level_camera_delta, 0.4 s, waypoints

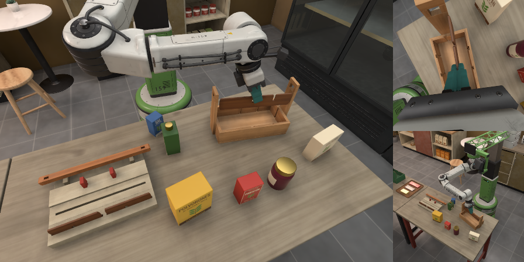R 189 425 516, 37 93 3, 11 -1 -99, 4. Base. Camera 571, -1 75 66, 100 1 0

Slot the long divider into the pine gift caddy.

R496538524500492501496 B500500500
